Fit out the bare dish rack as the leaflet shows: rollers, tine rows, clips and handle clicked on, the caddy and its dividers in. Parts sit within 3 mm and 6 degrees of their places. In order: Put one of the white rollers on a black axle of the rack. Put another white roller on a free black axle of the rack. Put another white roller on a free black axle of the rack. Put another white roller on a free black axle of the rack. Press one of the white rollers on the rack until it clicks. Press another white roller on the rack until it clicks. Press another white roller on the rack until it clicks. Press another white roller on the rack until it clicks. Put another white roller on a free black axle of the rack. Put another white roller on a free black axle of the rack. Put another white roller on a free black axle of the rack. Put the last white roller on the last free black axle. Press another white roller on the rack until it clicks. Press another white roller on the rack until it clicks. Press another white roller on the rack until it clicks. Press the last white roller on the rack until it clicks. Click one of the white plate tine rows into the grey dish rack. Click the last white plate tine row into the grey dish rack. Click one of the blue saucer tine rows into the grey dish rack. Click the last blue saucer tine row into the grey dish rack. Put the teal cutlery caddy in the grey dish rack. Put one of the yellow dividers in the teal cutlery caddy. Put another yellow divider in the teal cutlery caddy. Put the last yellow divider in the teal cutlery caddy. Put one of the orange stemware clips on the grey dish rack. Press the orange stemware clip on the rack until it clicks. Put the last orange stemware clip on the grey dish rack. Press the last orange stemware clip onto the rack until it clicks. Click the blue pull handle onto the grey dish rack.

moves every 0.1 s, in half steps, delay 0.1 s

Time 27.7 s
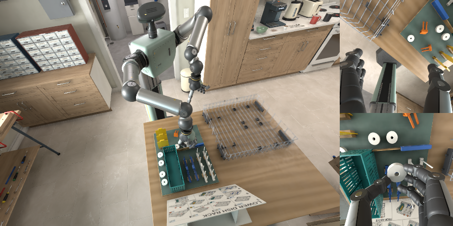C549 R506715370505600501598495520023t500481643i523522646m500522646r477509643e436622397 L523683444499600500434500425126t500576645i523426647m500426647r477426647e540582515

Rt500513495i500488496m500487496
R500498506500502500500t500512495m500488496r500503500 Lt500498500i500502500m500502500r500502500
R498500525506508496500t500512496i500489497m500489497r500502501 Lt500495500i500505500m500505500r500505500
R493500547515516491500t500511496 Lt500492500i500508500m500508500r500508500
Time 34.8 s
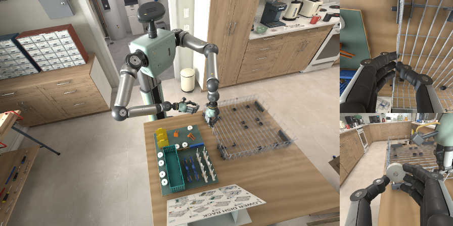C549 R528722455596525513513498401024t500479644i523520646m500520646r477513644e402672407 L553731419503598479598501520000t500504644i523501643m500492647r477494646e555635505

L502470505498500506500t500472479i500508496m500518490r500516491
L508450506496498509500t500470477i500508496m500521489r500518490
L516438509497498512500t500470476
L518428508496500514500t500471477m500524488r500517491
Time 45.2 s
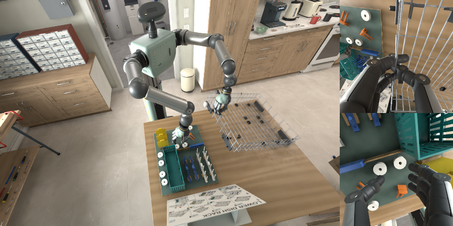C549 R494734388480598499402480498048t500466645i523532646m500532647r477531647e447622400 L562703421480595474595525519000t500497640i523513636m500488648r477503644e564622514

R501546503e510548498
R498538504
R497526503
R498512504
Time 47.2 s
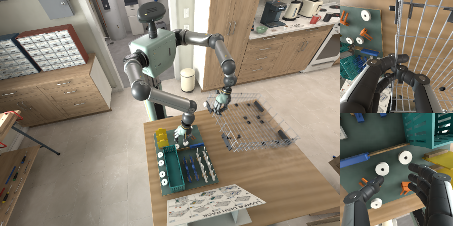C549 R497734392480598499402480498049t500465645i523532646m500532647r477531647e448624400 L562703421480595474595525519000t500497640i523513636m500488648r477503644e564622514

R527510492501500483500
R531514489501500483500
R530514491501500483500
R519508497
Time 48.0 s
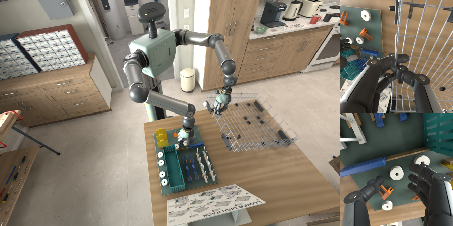C549 R504737389494600500400494498049t500466645i523532646m500532647r477531647e444627399 L562703421480595474595525519000t500497640i523513636m500488648r477503644e564622514

R496522505
R495546507
R495552507
R498542506
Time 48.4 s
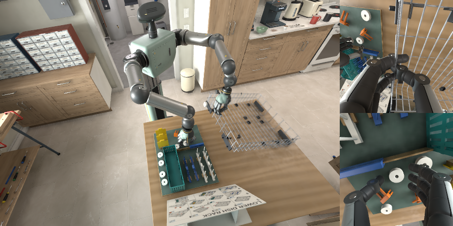C549 R504744390494600500400494498049t500466645i523532646m500532647r477531647e446632399 L562703421480595474595525519000t500497640i523513636m500488648r477503644e564622514

R498522504
hold
hold
hold
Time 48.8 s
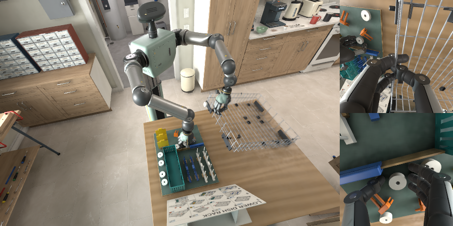C549 R504748390495600500400495498047t500467644i523532646m500532647r477531647e446633399 L562703422480595474595525519000t500497640i523513636m500488648r477503644e564622514

Rt500501501i500499500m500498500r500498500
R497500503t500504501i500495500m500494500r500495500
R497502503499500502500t500508501i500492500m500491500r500492500
Rt500511500i500489500m500489500r500490500
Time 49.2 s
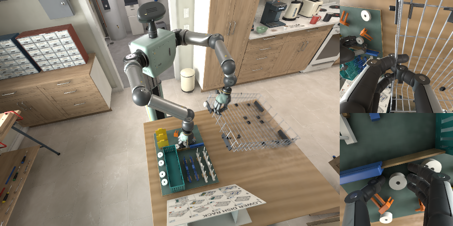C549 R505748390496600500400496497041t500469645i523528646m500527647r477527647e446633399 L562703422480595474595525519000t500497640i523513636m500488648r477503644e564622514

Rt500507500i500496500m500495500r500495500
Ri500496500m500495500r500495500
Rt500506499i500497500m500498500
hold
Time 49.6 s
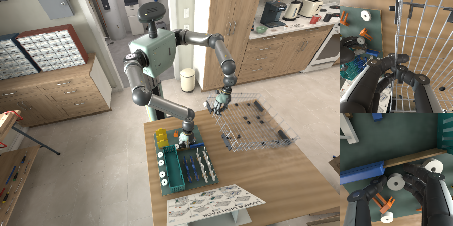C549 R505748390496600500400496497031t500471646i523522646m500520647r477520647e446633399 L562703422480595474595525519000t500497640i523513636m500488648r477503644e564622514

hold
R490502502i500499500
R490488502
R492472503t500506500
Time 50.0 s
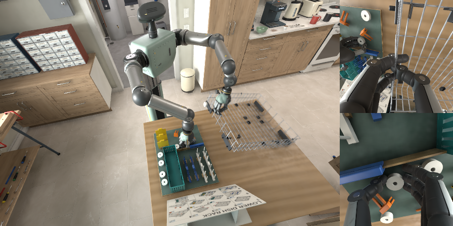C549 R504747390495600500400495498028t500474645i523520646m500520647r477520647e446633399 L562703422480595474595525519000t500497640i523513636m500488648r477503644e564622514

R498448504t500504499i500498500m500497499r500497499
R498436506t500513495i500494498m500491497r500491497
R500434504t500520492i500489497m500488496r500487496
R500444504t500518493i500492497m500490497r500488496e501468503
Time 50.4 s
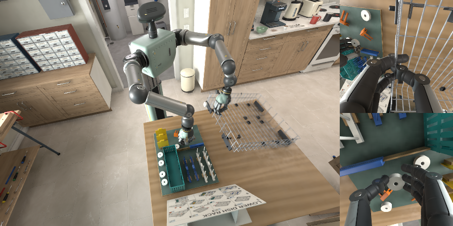C549 R504737390495600500400495498024t500477644i523516645m500519646r477519646e443628398 L562703421480595474595525519000t500497640i523513636m500488648r477503644e564622514

R498466504t500515495i500495499m500489497
Rt500512496i500499500m500490497
Rt500511497i500502501m500491497r500490497
Rt500509497i500503501m500492498r500492498
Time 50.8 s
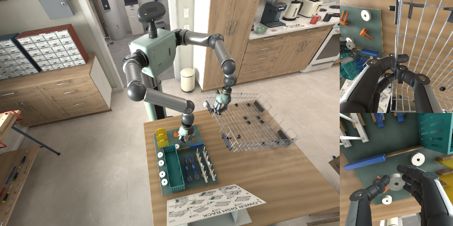C549 R504732390494600500400494498023t500478644i523511644m500519647r477520647e443623399 L562703421480595474595525519000t500497640i523513636m500488648r477503644e564622514

R500496504500502500500t500507498i500503501m500493498
R508488506503512497500t500507498i500503501
R520478509507524494500t500506499
R528470512509538493500m500494499
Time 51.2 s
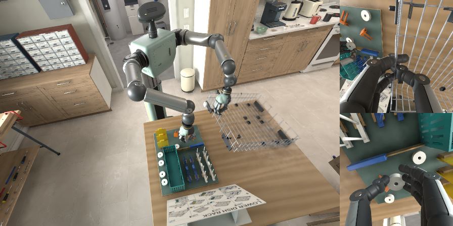C549 R506730391497600503400496507024t500477645i523514645m500519647r477519647e442623398 L562703421480595474595525519000t500497640i523513636m500488648r477503644e564622514

R533464514512546492500t500506498
R540458514515556489500i500501500m500496499r500494498
R545454517518562488500t500506498i500502501r500496499
R547452517518562488500t500505499m500497499
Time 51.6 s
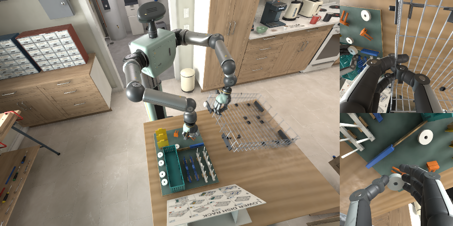C549 R515721393508599513411501546024t500476645i523515645m500518647r477519647e440624398 L562703421480595474595525519000t500497640i523513636m500488648r477503644e564622514

R547452517518564488500r500495499
R547454517518564488500r500494498
R547458517521564487500
R545474512522562490500t500504499r500495499
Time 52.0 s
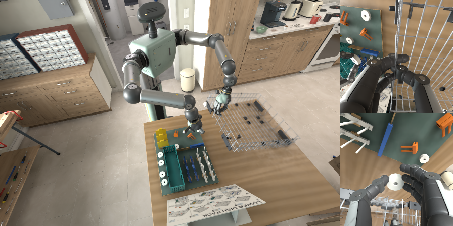C549 R526712396525595520443498582025t500476645i523516646m500518647r477519647e436627397 L562703421480595474595525519000t500497640i523513636m500488648r477503644e564622514

R542486509525562491500i500501500r500496499e494522498
R539494505531562493500
R538496503533560494500m500498499
R538498498533558494500t500503499
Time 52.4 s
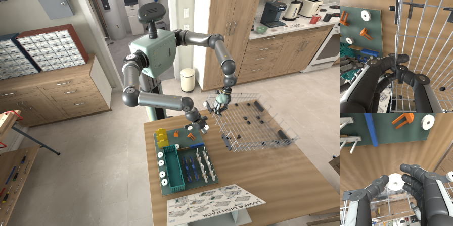C549 R536710397540588525485480597025t500476645i523517646m500518647r477519647e434633396 L562703421480595474595525519000t500497640i523513636m500488648r477503644e564623514

R536500498535558495500
R533498494536558496500t500504499
R530498491538556497500t500506498i500499500m500497499r500495498
R528498490541554495500t500507498m500496499r500494498
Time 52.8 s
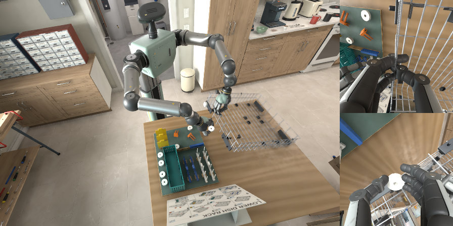C549 R544710395554580528524454585025t500476645i523517646m500518647r477519647e432641396 L562703421480595474595525519000t500497640i523513636m500488648r477503644e564623514

R527500487541554495500t500508498i500498500
R524498484543552496500i500498499m500495499r500493498
R522498483545550497500
R521498481546550498500t500507498m500496499r500494498
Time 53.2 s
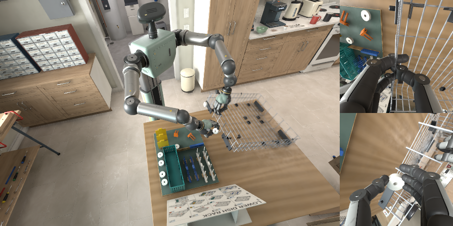C549 R550710391567569528551430550024t500476645i523515645m500518647r477519647e430649397 L562703421480595474595525519000t500497640i523513636m500488648r477503644e564623514

R517498481546548498500t500506498i500501500r500495498e499534508
R513498479543542496500e497528507
R510498480539536495500t500505498
R506500481538532497500t500506498r500494498
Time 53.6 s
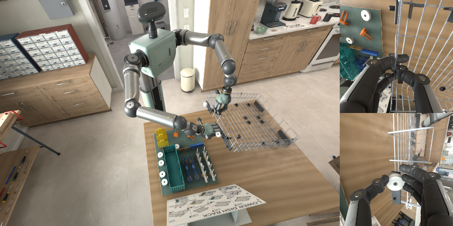C549 R553711386576560526559420512024t500476645i523515645m500518647r477519646e429654398 L562703421480595474595525519000t500497640i523513636m500488648r477503644e564622514

R505500478538532497500t500507498r500493498
R501500472545534497500t500509497i500499500m500495498r500492498
R496502468552534496500t500510497i500498500m500494498
R494504463555536493500
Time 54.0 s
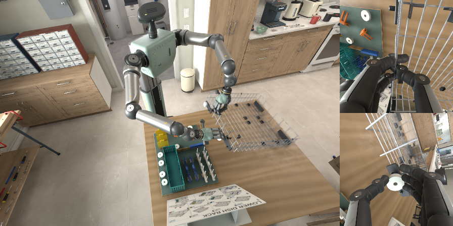C549 R554711379583549524555422470024t500476645i523515645m500518647r477519646e427661400 L562703421480595474595525519000t500497640i523513636m500488648r477503644e564622514

R492506462555536493500
R492506462557536493500
R493504465554534495500t500508498m500495499
R495504470548530494500i500501500r500493498
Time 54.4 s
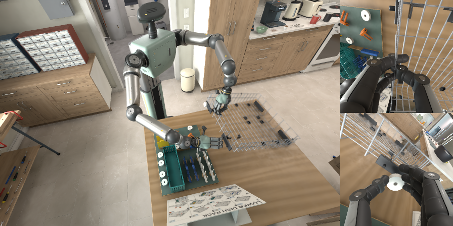C549 R552713369592535518535446424024t500476645i523513645m500518647r477519647e426671404 L562703421480595474595525519000t500497640i523513636m500488648r477503644e564622514

R497502477541526495500t500507498
R509504489529518497500m500496499
R519506495518512499500t500506498i500501500
R517502501507506499500r500494498
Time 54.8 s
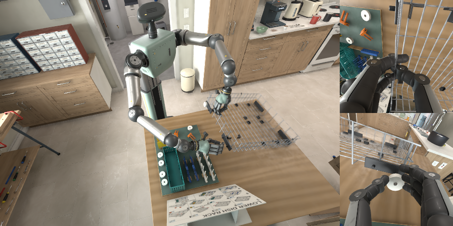C549 R554715365595529512522465409024t500476645i523514645m500518647r477519647e428676407 L562703421480595474595525519000t500497640i523513636m500488648r477503644e564622514

hold
hold
R498496506t500508498m500495499r500493498
Ri500499500
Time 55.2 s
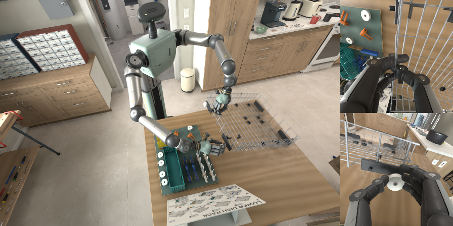C549 R555715365595529511521466408024t500476645i523515645m500518647r477519647e429676407 L562703421480595474595525519000t500496640i523513636m500488648r477503644e564622514

Rm500495498
hold
R498494506
hold
